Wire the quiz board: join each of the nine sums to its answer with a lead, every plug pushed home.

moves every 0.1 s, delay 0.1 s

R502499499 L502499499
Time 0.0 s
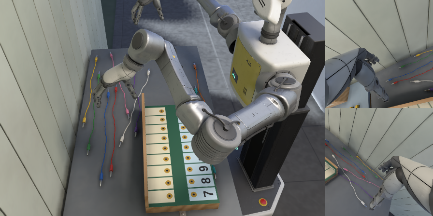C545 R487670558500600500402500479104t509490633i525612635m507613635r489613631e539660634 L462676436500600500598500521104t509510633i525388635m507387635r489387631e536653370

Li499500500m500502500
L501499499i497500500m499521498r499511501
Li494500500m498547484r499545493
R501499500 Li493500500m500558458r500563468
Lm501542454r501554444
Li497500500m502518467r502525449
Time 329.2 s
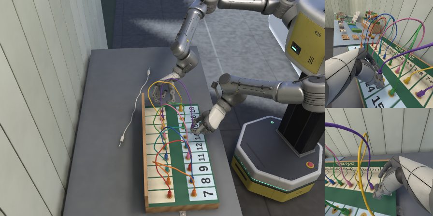C545 R502738492499571430400499500010t517532622i518570623m507547579r489543570e559665599 L531740457431571514520500598002t518463622i519437624m507452568r489454560e627662426

R498500501499498499500 L497499500t502495499
R500500501 L499499500t502495499r500500501
Lt502495498m500500501
hold
hold
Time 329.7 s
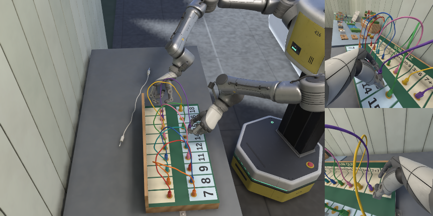C545 R501738493502571429400500498011t517532622i518570623m507547580r489543571e559664599 L529740457431571514520500598002t518463622i519437624m507452570r489454562e626662427

hold
hold
L501499500
R502500500 L501499499
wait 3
L499500500500500499500t502495499
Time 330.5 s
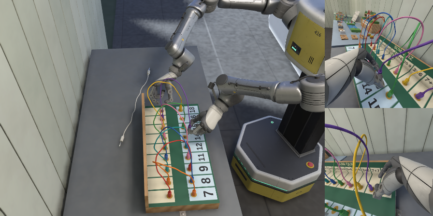C545 R501738493502571429400500498011t517532622i518570623m507547580r489543571e559664599 L529740456431571514520500598002t518463622i519437624m507452570r489454562e626662427

L496502500t502495499m500500499
L494502500500500499500t502495499
L494502500500500499500t502495498r500500499
L495502500500500499500
L496502500500500499500
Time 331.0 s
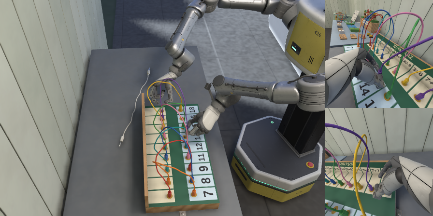C545 R501738493502571429400500498011t517532622i518570623m507547580r489543571e559664599 L526742456432572514520499598002t518463622i519437624m507452569r489454561e624663428

L498502500
L500503500
L501504500
L501504501
L501503501
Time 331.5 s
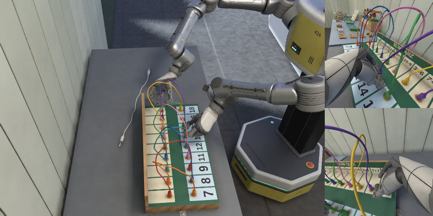C545 R501738493502571429400500498011t517532622i518570623m507547580r489543571e559664599 L525744456433573514520499598002t518463622i519437624m507452569r489454561e624665429

L501503501
L501502500
hold
hold
hold
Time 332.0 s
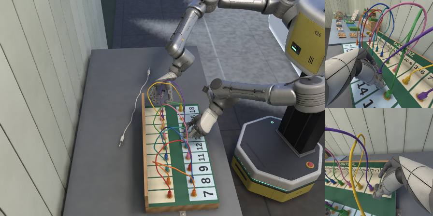C545 R501738493502571429400500498011t517532622i518570623m507547580r489543571e559664599 L525745456433573514520499598002t518463622i519437624m507452569r489454561e623666429

L501502501t502492498i501509496
L501504500t502491497i502510495m500500499
L501504499t502490497
L501503499r500500499
L501503501t502489496i501511495
R502500500 L501503502t503487496i502513494
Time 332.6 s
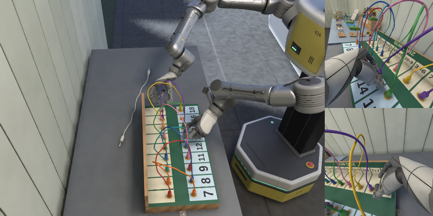C545 R501738493502570429400500498011t517532622i518570623m507547580r489543571e559664599 L525747456433573514520499598001t518462622i519438624m507452568r489454561e623667429

L500503501t503485495i503514493m500499499
L500502499t503483494i503516492
Lt503481492i503518490
Lt503479491i503520488
Lt504479491
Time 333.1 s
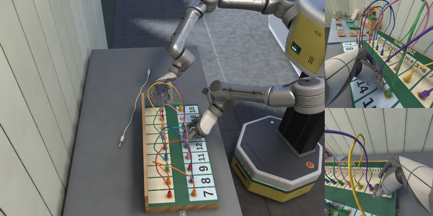C545 R501738493502571429400500498011t517532622i518570623m507547580r489543571e559664599 L525748456433573515520499598001t518462622i519439623m507451568r489454560e623668430

Lt504479491
Lt504475488i505523485
Lt506464480i508532475m500501501
L501501500t506462478i508533473
L501503500t506462478
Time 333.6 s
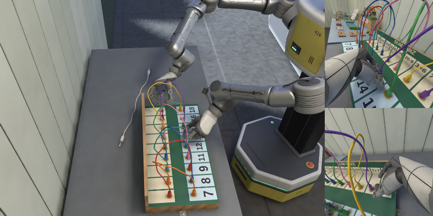C545 R501738493502570429400500498011t517532622i518570623m507547580r489543571e559664599 L525748456433573515520499598001t518462622i519438623m507452568r489454560e623668430

L500505500t506463478i509534473
L500507500t506463477i509535472m500499499
L500509499t506463478
L499512499t506463478
L499512500t506463478i509535473
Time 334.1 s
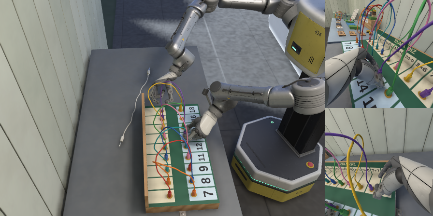C545 R501738493502570429400500498011t517532622i518570623m507547580r489543571e559664599 L525750456433573515520499598001t518461622i519437623m507451568r489454560e622670430

L499512500t506463478
L498512500t506463478
L498512500t505463479
Lt505464479
Lt505464479
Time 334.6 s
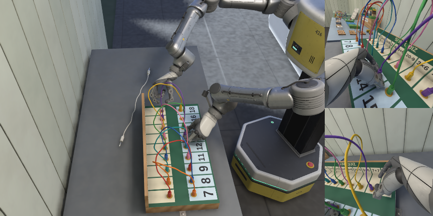C545 R501738493502570429400500498011t517532622i518570623m507547580r489543571e559665598 L525752456432572514520499598001t518461621i519436623m507451567r489454560e622671431

Lt505464480
L499510499500500499500t503472486i506529482
R502500501502500500500 L500506500t501490497i502511496
R504499503504499501500e501490496 L501501500t500501500i500500501
R507498505506499501500 L501500501i500499500
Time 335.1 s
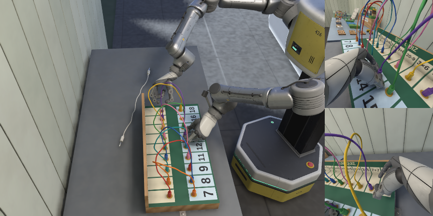C545 R502739493502572431400500497011t517532622i518570623m507547580r489543571e559663598 L525752456433573514520499598001t518462621i519437623m507451567r489454560e622671430

R510497507508499502500 L502500501t500501500
R513497510511499502500 L508499500t500501500i500498500
R515496511513499502500 L515498498t499503500i499497500
R516496512514499502500 L523495496i499496500
R516497512515499503500 L531493494t499504500m500501505r500502505
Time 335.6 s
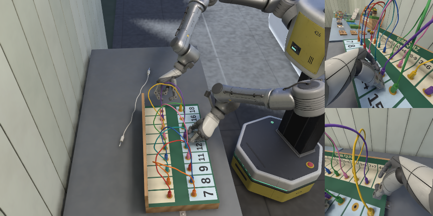C545 R507738499500585447400497495011t517532622i518571623m507547580r489543571e560653597 L531751455433573514520499598007t517465621i518433623m507451567r489454560e625669427

R516498512515498503500 L539492492499501499500t499503501i499497501m500502508r500503507
R516498512515498502500 L544489490498502497500m500501509r500503507
R515498511514499502500 L540484488495504494500t500502501m500501507r500501506e521477484
R515498511514499502500 L532479487491506491500m500500505r500500504e518469490
R515498512515499502500 L518477489490507489500
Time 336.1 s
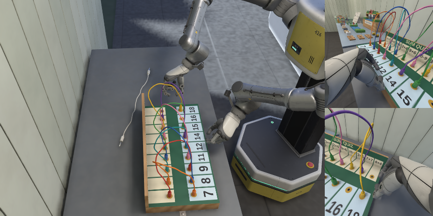C545 R515737506497596471401494492011t517532622i518571623m507547580r489543571e563643593 L551744449439579512526505596010t517468622i518430624m507453578r489457570e637658417

R515498512515499502500 L506478490489508488500
R514498512514499502500 L500478490489508487500r500500501
R514499512514498503500 L500479491489508487500
R515499512515498503500 L500479491489508488500
R515499512515499502500 L500479491489508488500
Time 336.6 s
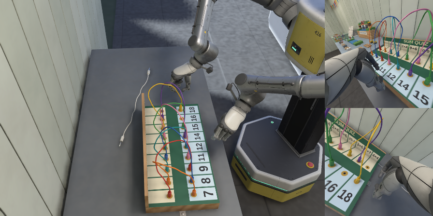C545 R523737514493600498401492487011t517532622i518571623m507547580r489543571e566636587 L553734443460592502543517589011t517469622i518430624m507453580r489457571e640644419

R515498511514499502500 L501480491488508488500
R515499512514499502500e507492480 L500480491488509488500
R515499512515499502500 L500480491489508488500
R515499511515499503500 L501480491489508488500
R515501511514499503500 L501481491489508488500
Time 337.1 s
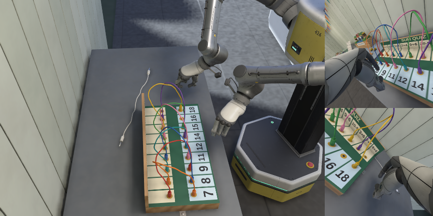C545 R530737521488596525402492483011t517532622i518571623m507547580r489543571e570631577 L554724437480597486561523576011t517469622i518430624m507453580r489457571e641634422

R514502512514499502500 L500480492489508488500
R514503512514499502500 L500481492489508488500
R514505511515499502500 L500481492489508489500
R514506511515499502500 L501481492489508489500
R513507511514498503500 L501481491489508488500
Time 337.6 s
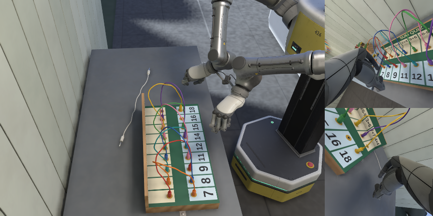C545 R538739528484586549402494479011t517532622i518571623m507547580r489543571e574631566 L554714431498594467576523561011t517469622i518430624m507453580r489457571e642627426

R512508510513499503500 L501481492488508488500
R511508509511499502500 L501481492488508488500
R509506508509499501500 L501482492489508488500
R507505507508499501500 L501482492489508488500e498491509
R505503505505500501500 L501482492489508489500e498491509
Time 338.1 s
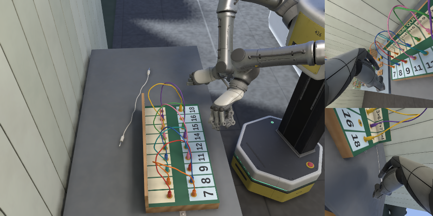C545 R542742532480574565403495475011t517532622i518571623m507547580r489543571e576635557 L555704424512584447589515543011t517469622i518430624m507453580r489457571e642621430

R504502503503500501500 L501482493490508489500e498493508
R503501503502500500500 L502485494491507490500
R502501502502500500500 L502488495492505492500
L501491497494504495500
L501494498496503497500
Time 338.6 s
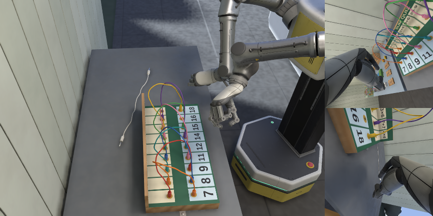C545 R544743533479571568403495475011t517532622i518571623m507547580r489543571e577636555 L556696420517572433595506530011t517469622i518430624m507453580r489457571e642617433

L501496499498501498500
hold
hold
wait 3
R500499502 L501499503
hold
